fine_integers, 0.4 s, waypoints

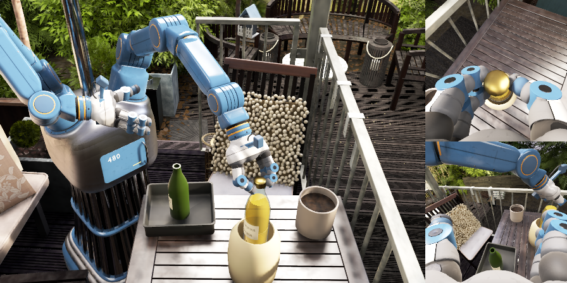R 460 -75 1195, 36 91 -18, 90 -39 -18, 115, tips 0 -72 116, 15 70 117, -15 70 117. L 768 57 1074, 70 -12 -71, -16 -99 0, 20, tips 0 25 115, 15 -18 117, -16 -18 117. Camera 1256 -507 1751, -61 52 -60, 65 76 0
46043,-7493,119539,-16974,-9411,-12425,11460,0,-7163,11576,1526,7044,11744,-1526,7044,11744,76832,5726,107390,28362,-2318,11691,2017,0,2486,11541,1520,-1800,11730,-1568,-1783,11721

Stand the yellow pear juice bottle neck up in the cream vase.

45969,-7497,119556,-16966,-9417,-12436,11460,0,-7162,11576,1526,7043,11744,-1526,7043,11744,77024,5443,99166,28501,-2399,11653,557,0,988,10742,1573,-518,10953,-1168,-583,11020
